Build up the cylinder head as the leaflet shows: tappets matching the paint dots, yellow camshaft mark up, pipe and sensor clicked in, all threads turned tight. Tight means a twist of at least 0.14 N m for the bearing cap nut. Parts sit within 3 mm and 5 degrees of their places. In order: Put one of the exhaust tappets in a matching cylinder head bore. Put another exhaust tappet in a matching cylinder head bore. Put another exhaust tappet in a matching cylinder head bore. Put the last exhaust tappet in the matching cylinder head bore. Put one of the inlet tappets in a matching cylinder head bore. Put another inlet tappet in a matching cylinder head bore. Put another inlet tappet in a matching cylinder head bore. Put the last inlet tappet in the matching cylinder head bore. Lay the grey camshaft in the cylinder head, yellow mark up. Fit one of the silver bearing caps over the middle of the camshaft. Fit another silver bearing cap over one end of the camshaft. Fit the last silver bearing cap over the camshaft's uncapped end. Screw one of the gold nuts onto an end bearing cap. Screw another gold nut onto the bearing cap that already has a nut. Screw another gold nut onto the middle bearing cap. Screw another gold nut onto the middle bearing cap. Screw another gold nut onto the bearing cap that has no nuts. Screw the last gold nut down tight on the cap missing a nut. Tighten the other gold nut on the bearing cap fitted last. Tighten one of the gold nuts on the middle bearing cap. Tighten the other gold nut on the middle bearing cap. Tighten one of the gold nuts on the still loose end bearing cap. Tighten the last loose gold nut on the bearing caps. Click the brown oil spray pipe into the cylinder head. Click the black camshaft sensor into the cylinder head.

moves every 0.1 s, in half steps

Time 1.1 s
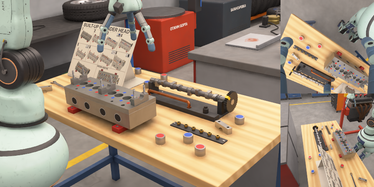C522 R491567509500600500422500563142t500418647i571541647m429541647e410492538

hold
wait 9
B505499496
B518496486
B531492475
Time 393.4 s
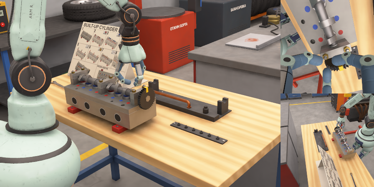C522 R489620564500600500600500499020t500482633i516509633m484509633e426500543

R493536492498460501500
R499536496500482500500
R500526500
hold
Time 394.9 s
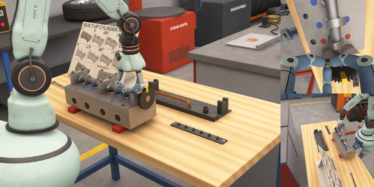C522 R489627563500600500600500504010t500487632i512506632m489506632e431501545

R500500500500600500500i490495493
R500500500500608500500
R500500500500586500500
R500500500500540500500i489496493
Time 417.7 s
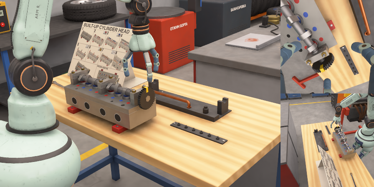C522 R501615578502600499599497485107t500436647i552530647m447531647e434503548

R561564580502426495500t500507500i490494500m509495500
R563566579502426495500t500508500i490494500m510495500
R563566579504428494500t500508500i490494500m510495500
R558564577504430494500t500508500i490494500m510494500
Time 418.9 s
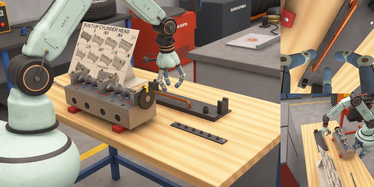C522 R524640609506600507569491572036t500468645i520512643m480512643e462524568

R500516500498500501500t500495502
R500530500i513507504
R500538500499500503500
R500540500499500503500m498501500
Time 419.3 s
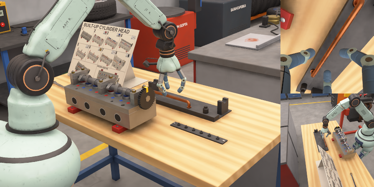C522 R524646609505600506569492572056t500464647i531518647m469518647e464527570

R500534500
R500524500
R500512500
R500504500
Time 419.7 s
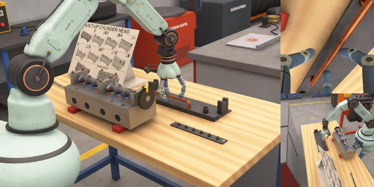C522 R524651609504600505569493572057t500463647i532518647m468519647e466529571

hold
hold
Rt500511500i492495500m508495500
Rt500507503i494496502m506496502
Rt500508502i494496501m507496501
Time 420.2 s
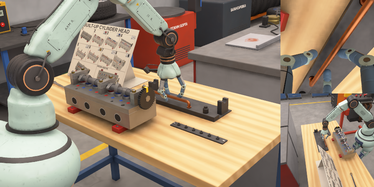C522 R524651609505600505569493572045t500471648i527516647m473516648e466529571

Rt500509501i493496500m508495499
Rt500512499i491495499m509495498
Rt500512499i491495499m507496499
Rt500513497i495497499
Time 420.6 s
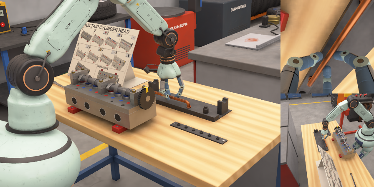C522 R524651609505600505569493572024t500483648i519511647m481511647e466529571

Rt500513497i496498499m503498500
Rt500515495i496497498m504497499
Rt500516493i496494497m505494498
Rt500518491i496491496m506491497
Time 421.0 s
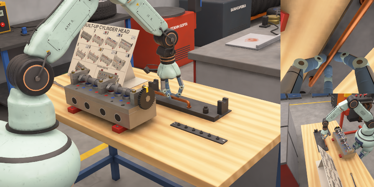C522 R524651609505600505569493572019t500490647i517513648m482513648e466529571

Rt500519489i496488495m507487495
Rt500520487i495485495m507484494
Rt500521486i493484494
hold
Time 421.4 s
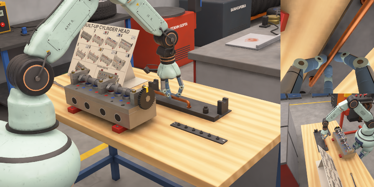C522 R524651609505600505569493572018t500491647i517513647m483513647e466529571

hold
R500496500
R500476500
R497452499
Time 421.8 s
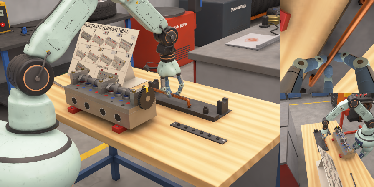C522 R524648609505600505569493572018t500491647i517513647m483513647e465528571

R490428495
R476410494
R450412486
R422424479
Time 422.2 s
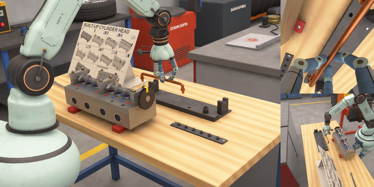C522 R516630606505600506569492572018t500491646i517513647m483513647e455518565

R406442475
R397454474
R396460472
R394460471
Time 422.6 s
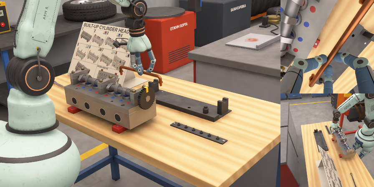C522 R494619600506600506569492572018t500491646i517513647m483513647e437505555

R392458471
R392458471
R394460471
R394464471
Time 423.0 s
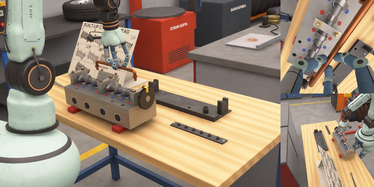C522 R470610594506600506569492572018t500491646i517513647m483513647e419499540

R391484469
R396510472
R427546482
R458574490
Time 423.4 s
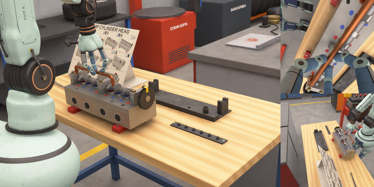C522 R451615589506600505569492572018t500491646i517513647m483513647e411497528

R482572496
R493550498
R497526499
hold
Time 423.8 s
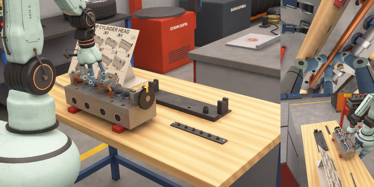C522 R450625588505600505569493572018t500491646i517513647m483513647e416498535

hold
hold
R499502503497500503500
R498504507493500505500
R499506509493500505500
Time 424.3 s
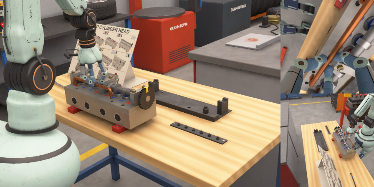C522 R450625589503600503569496573018t500491646i517513647m483513647e417498537

R498506505494500506500
R499502503
hold
hold
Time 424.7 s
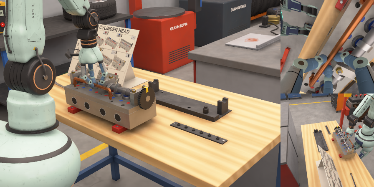C522 R449626590500600500569500573018t500491646i517513647m483513647e418498539

R502506499498500501500
R506510498496500501500
R504510499496500501500
R502510499
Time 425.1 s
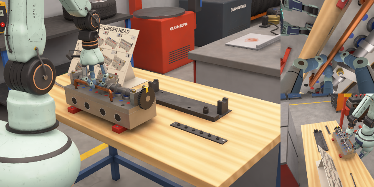C522 R450628589499600498569502573018t500491646i517513647m483513647e420499542

R500506500
hold
hold
R498506501
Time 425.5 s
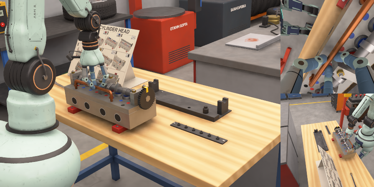C522 R450628589500600498569502573018t500491646i517513647m483513647e420499542

R498510501
R498512501
R498510501
hold
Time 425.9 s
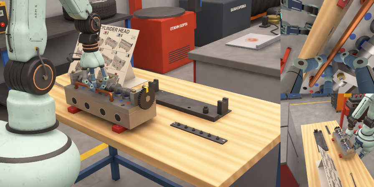C522 R450630589500600498569502573018t500491646i517513647m483513647e421499544

R500502500
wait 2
Rt500516491i493492496m507492496
Rt500506497i498496499m502496499
Rt500499500i501500500m499500500
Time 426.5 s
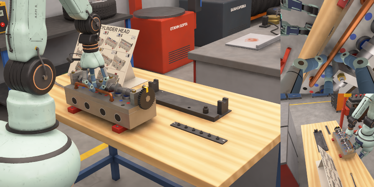C522 R450631589500600498569502573019t500491646i516514647m483514647e421500544

Rt500497500i503501500m497501500
Rt500495500i505502500m495502500
Rt500483499i512504500m489504499
Ri509502499m492502499
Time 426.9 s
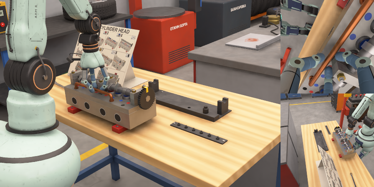C522 R450631589499600498569502573032t500482647i522516647m478516647e421500544

Rt500490500i503499500m498498500
Rt500498500i497497500m502497500
Ri497497500
hold
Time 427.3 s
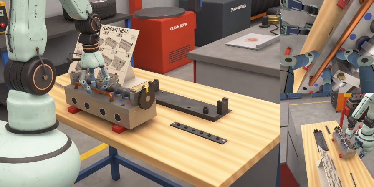C522 R450631589499600498569502573039t500473646i524514647m476514647e421500544

hold
hold
R500490500
R503482501
R503480501502500499500
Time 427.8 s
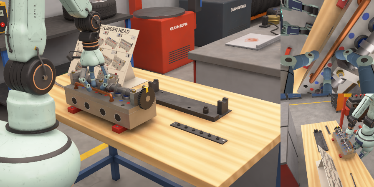C522 R450628589500600498569502573039t500473646i524514646m476514647e420499543

R504482501
R503490501
hold
hold
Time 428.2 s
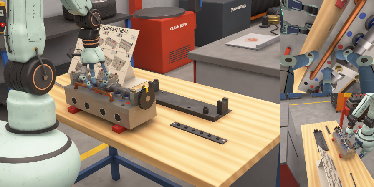C522 R451626590500600499569501573039t500473646i524514646m476514647e419499541

hold
Rt500504500i496498500m505497500
hold
Rt500504500i496498500m505497500
Rt500504500i496498500m505497499
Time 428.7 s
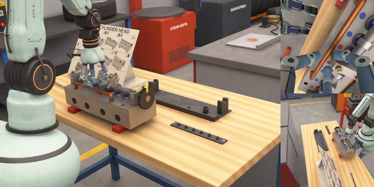C522 R451626590500600499569501573030t500477646i520512646m481512647e419499541

Rt500504500i496498500m505497499
Rt500504500i496497500m505497500
Rt500504500i496497500
Rt500504500i496497500m504498500
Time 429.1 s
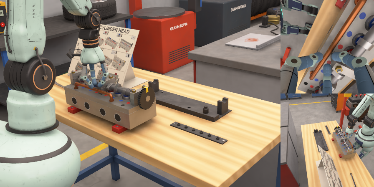C522 R451626590500600499569501573019t500482646i516509647m486508647e419499541

Rt500504500i496498500m504497500
Rt500504500i495498500m504497500
Rt500504500i495498500m504497500
Rt500504500i495497500m505497500
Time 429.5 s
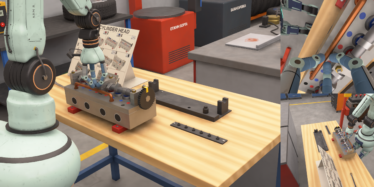C522 R451626590500600499569501573008t500487646i511507647m490505647e419499541

Rt500504500i495497500m505497500
Rt500504500i495497500m505497500
Rt500504500i495497499
Rt500505500i496498499
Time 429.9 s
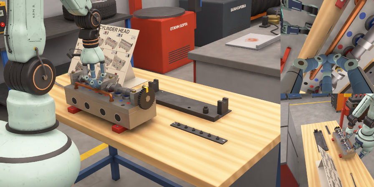C522 R451626590500600499569501573000t500491647i507504648m494503648e419499541

R502504499t500502499i496498498m505498498
R502510499502500499500t500504497i492496496m508496495
R500514500t500505497
R500514500t500505498
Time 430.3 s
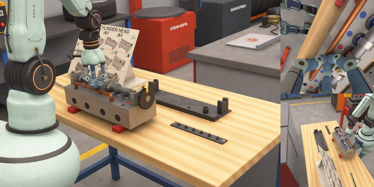C522 R451627590500600500569500573000t500492647i506503647m494502647e420499541

R498518501
R497522499m507497497
R497522499i493497497
R497522497
Rt500505497i494498497m507499497
hold
Rt500504498
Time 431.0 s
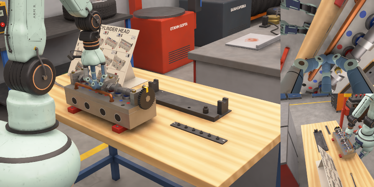C522 R452628590501600500569500573000t500491647i506502646m493501646e420499542

R497508497t500502498i496499498m505500498
R497486497t500495499i504503500m497505500
R514460497500502500500t500487500i512507500m488509500
R541440496500504500500t500485500i514509500m486510500
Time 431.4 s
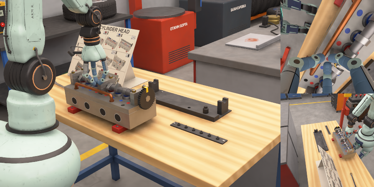C522 R454622590500600500569500572015t500483646i512506646m487508646e418498539

R572452493500508500500t500489501
R597486492500512500500t500495500m494503500
R614508491498514501500t500499500i502501500
R620514490498514501500
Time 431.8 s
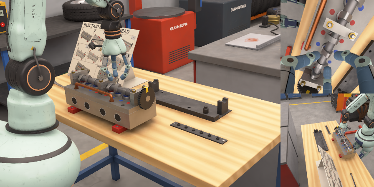C522 R475619588499600500576501565032t500475646i520512646m479512646e423500543

R619516489499514498500t500501500
R617516489499514498500
R617514489499514498500
R617514489499514496500
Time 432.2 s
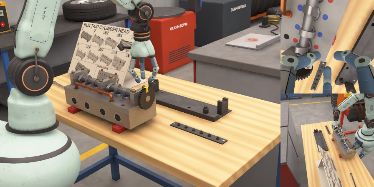C522 R501622585498600500582501557032t500476646i520512646m479512646e439505552

R619516489499514496500
R620516490499514498500
R618516491499516498500
R618516491501516497500
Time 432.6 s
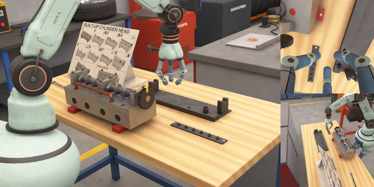C522 R527626583499600499588502547032t500476646i520512646m479512646e457515556

R618516491501514497500
R616520490499514498500
R601536491499512498500
R581560494499510498500
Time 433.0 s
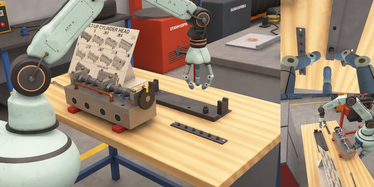C522 R551632581498600499592502539032t500476646i520512646m479512646e474529557

R552568496
R523558498501502497500
R504538501
R501516502
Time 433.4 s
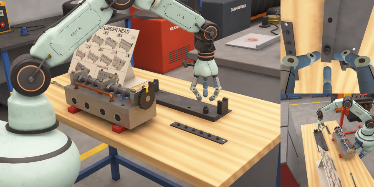C522 R555643580499600500593501537032t500476646i520512646m479512646e482538558

hold
hold
hold
R499516498
R501530497499500498500
